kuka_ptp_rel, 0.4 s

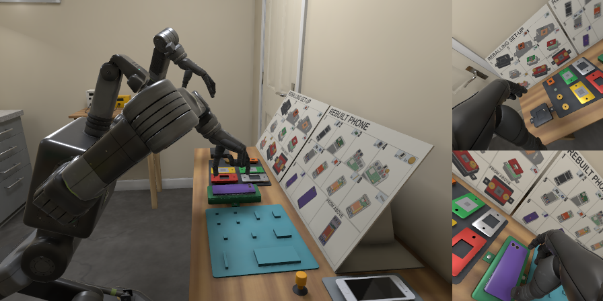R joints 152 27 -103 116 -92 79 -89, 505 -45 89, 1 0 -100, 100 -3 1, 53, tips 15 0 124, 15 94 125, 6 44 74, -10 41 66, -22 39 59. L joints 160 62 -76 107 103 -111 48, 419 292 271, 0 0 -100, -100 0 0, 96, tips 15 12 123, 21 -106 124, 4 -106 125, -13 -107 122, -28 -104 102. Torso joints 76. Base. Camera 387 -841 419, 12 94 -31, 99 -13 0

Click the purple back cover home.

R: PTP_REL {A1 0.79, A2 10.80, A3 10.54, A4 5.64, A5 5.48, A6 10.08, A7 -4.92}
R: GRIP(54.8)
R: SET_thumb({thumb_x -1.2, thumb_y -0.5, thumb_z 0.2})
L: PTP_REL {A1 -0.06, A2 0.06, A3 -0.02, A4 -0.02, A5 -0.04, A6 0.05, A7 -0.08}
